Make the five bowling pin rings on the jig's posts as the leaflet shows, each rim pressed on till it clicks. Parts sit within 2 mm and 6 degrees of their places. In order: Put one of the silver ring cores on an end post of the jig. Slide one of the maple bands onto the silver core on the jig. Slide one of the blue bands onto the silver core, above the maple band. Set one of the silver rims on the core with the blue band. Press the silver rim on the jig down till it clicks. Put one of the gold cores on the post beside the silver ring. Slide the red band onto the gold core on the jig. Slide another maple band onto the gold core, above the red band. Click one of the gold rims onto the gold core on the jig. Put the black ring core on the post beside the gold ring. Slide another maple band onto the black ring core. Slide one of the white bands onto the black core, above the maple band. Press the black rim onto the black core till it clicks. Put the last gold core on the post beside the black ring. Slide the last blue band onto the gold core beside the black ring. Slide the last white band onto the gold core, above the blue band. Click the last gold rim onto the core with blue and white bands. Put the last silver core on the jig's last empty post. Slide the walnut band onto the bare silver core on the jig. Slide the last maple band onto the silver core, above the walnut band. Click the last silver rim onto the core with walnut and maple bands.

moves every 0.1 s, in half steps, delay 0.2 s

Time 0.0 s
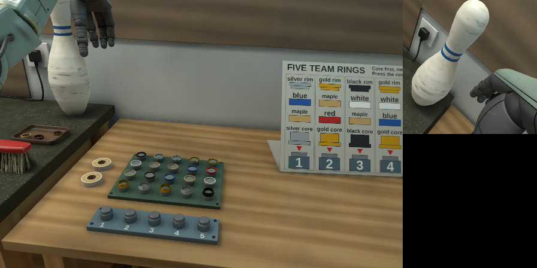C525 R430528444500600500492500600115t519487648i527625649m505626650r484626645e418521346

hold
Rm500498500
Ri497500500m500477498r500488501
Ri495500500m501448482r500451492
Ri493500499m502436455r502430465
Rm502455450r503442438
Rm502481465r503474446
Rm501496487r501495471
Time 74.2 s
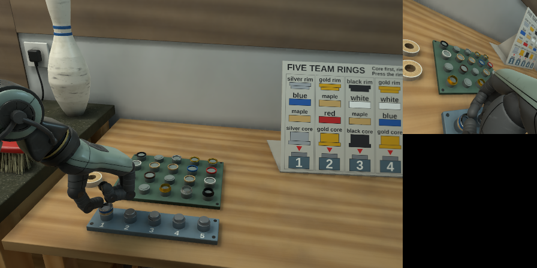C525 R459589360500600500571500570000t523544628i525567630m508552589r487548579e391570276

Rt500500501
hold
R500504500
R500508498
R500508498
R498506500
R498504502
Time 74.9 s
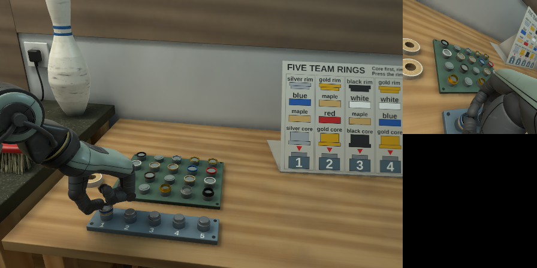C525 R459590360500600500571500570000t523545629i525568631m508552590r487548580e391570275

R500506500
R500506500
R500506500i499501501
R498506500500500500500
hold
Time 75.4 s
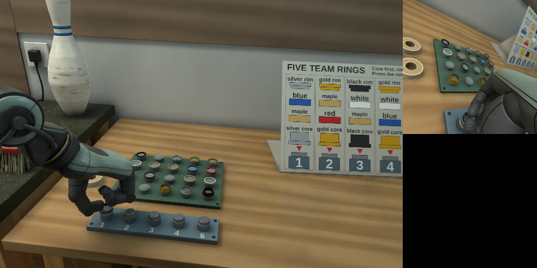C525 R459591360501600500571500570000t522545629i525567630m508552590r487548580e390570275

R500506500
hold
Ri499502502
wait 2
R500508500
R500512500i499503502
Ri499503503
hold
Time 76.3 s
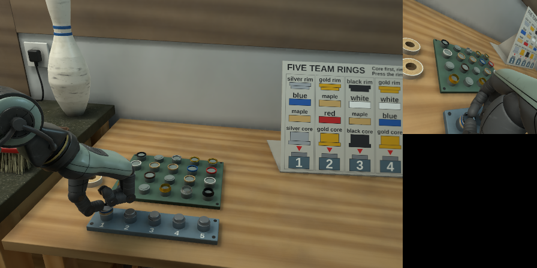C525 R459591360501600501571499570000t522545628i525567630m508552590r487548580e390570274

Rt500500501
hold
Ri499504503
hold
R500510500i499504504
R500504500
R500498500
R500496502
R502494502t500499500i499505502
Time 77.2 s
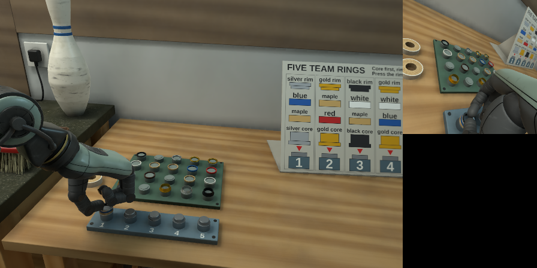C525 R459590360501600500571499570000t522545629i524568632m508552590r487548580e390570275

Rt500495500i498508501
R500498500t500492500i499509499
Rt500490499i499507497
Rt500490500i500506498
Rt500493500i500504498
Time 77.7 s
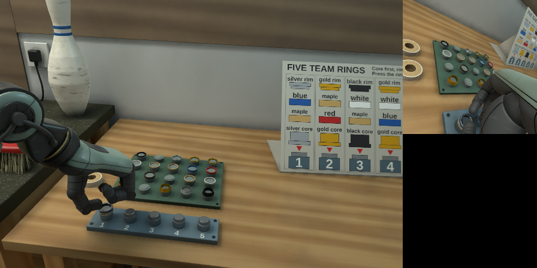C525 R459589360500600500571500570007t522539629i523578633m508552590r487548580e391570275

hold
hold
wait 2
R502504500
R502508500
R502508500
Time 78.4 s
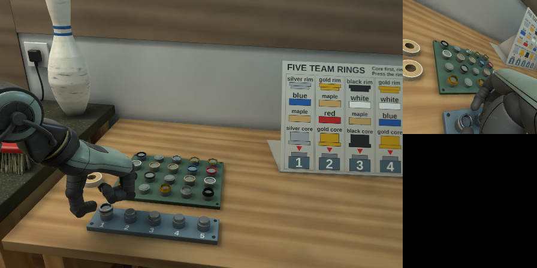C525 R459589360500600500571500570018t522530629i523583630m508552590r487548580e391570275

R502506500
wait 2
Rt500502500i500499500
Rt500505500i500496501
hold
Ri500495500
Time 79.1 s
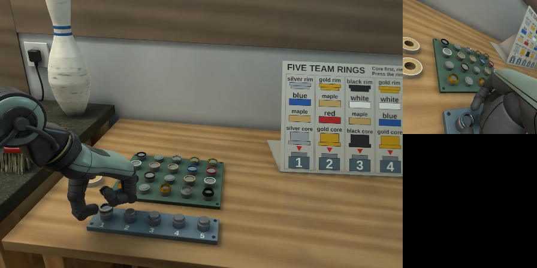C525 R459591360500600500571500570017t522531629i523582630m508552590r487548580e390570275

Ri501494500
Rt500501500
Rt500502500i501495500
Rt500503500i500495500
Rt500499499i500498499
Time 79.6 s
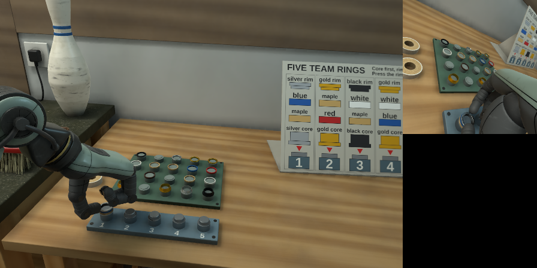C525 R459591360500600500571500570009t522536629i524575631m508552590r487548580e390570275

R500502500t500501498i500497497m500500497r500500497
Rm500500496r500500496
Rt501504499i501496499
Rt500503499m500500496r500500497
Rm500500496r500500497
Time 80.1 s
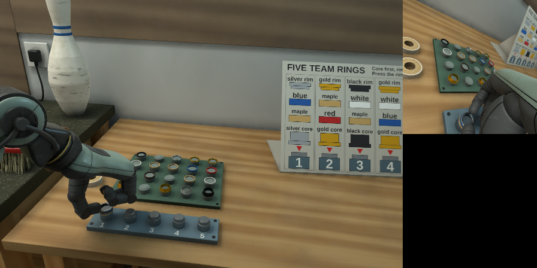C525 R459591360500600500571500570009t522535628i524574630m508552586r487548576e390570275

Rm500500496r500501497
hold
Rm500501498r500501498
R500498500
hold
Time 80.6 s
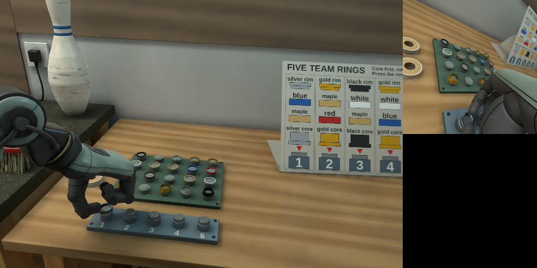C525 R459591360501600500571500570009t522536629i524574631m508552581r487549572e390570275

R498496500
R498496500
hold
R500498500
hold
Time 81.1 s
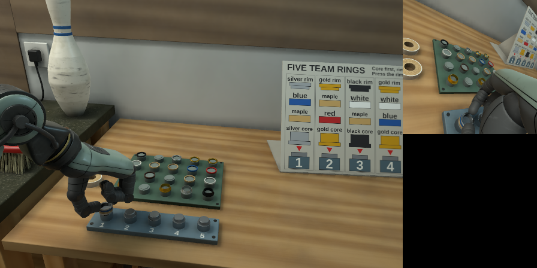C525 R459590360500600500571500570009t522536629i524574632m508553580r487550571e390570275

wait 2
R500502500
R498504500
R498504500
hold
R500502498
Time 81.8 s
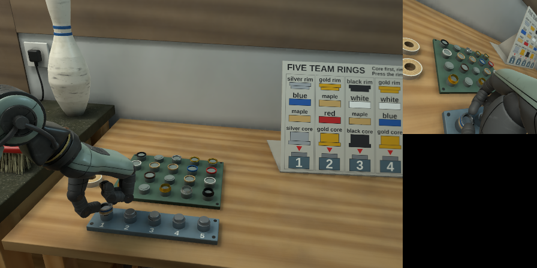C525 R459590360501600500571500570009t522536629i524574632m508553580r487550571e390570275

hold
hold
hold
Rt500501500i500497499
Rt499500500i500499500
Rt500499500i500501500
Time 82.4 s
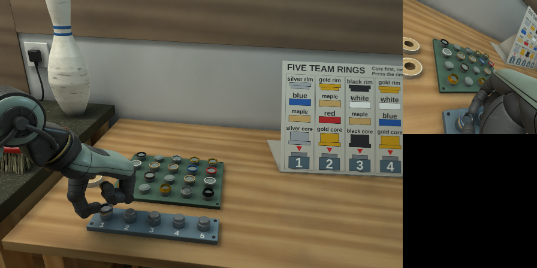C525 R459591360501600500571500570009t522536629i524574632m508553580r487550571e390570275

hold
Rt500498500i500502500
Rt500498500i500502500
Rt500495500i499506500m500500501
Rt500494501i499508499m500499504r500499504
Rt500496500i499506499m500499506r500499506
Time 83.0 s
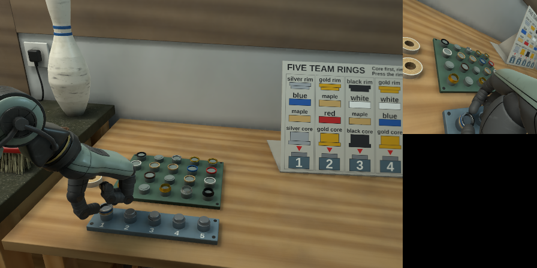C525 R459591360500600500571500570012t522534629i524576632m508553580r487550571e390570275

Rt500499500m500500506r500499506
Rm500500505r500500504
hold
Rr500500502
Rm500500501
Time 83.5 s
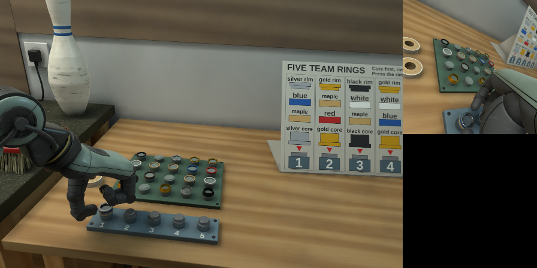C525 R459591360500600500571500570020t522529629i523583631m508552588r487548578e390570275

hold
R500494502
R499484506
R500480516
R503484528
R506488540
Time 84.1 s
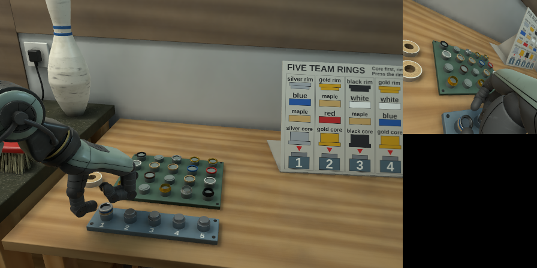C525 R459588361501600500571500570020t522529629i523584631m508552590r487548580e391570276

R505492554
R504496562
R504498562
R504502556
R503506546
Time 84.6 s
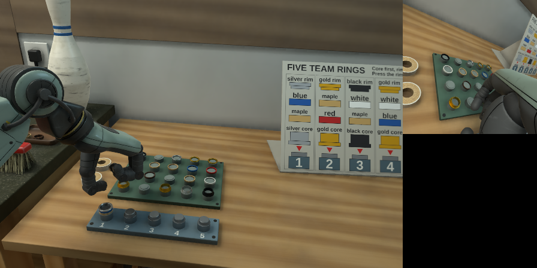C525 R460586374500600500571500570020t522529629i523584631m508552590r487548580e399571285

R503512534
R502518520
R501516508
hold
hold
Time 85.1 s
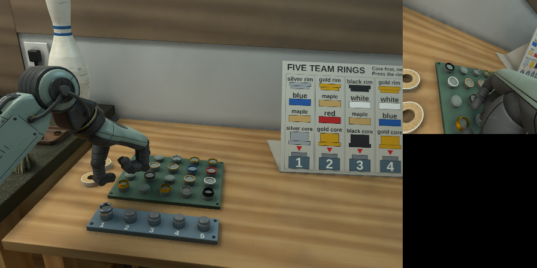C525 R461589384500600499571500570020t522529629i523584631m508552590r487548580e404571293

hold
R502506500
R502512500
R500514498
R500514498
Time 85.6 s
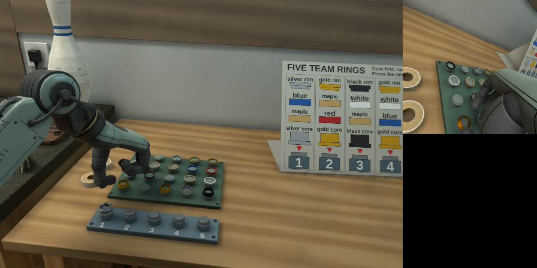C525 R462591384500600500571500570020t522529629i523584631m508552590r487548580e403571292

hold
hold
hold
R500502502
Rt500502500i500498500
Rt500505500i500495500
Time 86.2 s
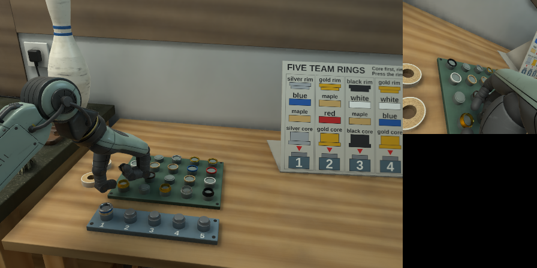C525 R462593384500600500571500570020t522529629i523584631m508552590r487548580e403571291

hold
R500500500i501495500
Ri501495500
Rt500502500i501495500
Rt500502500i500495500
